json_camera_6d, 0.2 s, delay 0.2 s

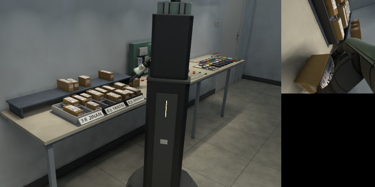R -59 -131 2386, -46 64 62, -64 24 -73, 65, tips 20 -2 148, 20 111 150, 8 52 85, -13 48 75. Base. Camera 666, 3 -94 -34
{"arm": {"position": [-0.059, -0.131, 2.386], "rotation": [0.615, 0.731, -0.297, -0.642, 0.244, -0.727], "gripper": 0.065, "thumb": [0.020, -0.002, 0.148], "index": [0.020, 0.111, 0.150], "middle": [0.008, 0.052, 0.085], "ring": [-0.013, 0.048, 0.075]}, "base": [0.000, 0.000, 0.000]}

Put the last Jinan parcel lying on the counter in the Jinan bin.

{"arm": {"position": [-0.046, -0.129, 2.376], "rotation": [0.617, 0.729, -0.296, -0.639, 0.244, -0.729], "gripper": 0.050, "thumb": [0.020, 0.009, 0.149], "index": [0.020, 0.100, 0.151], "middle": [0.008, 0.052, 0.078], "ring": [-0.013, 0.049, 0.070]}, "base": [0.000, 0.000, 0.000]}
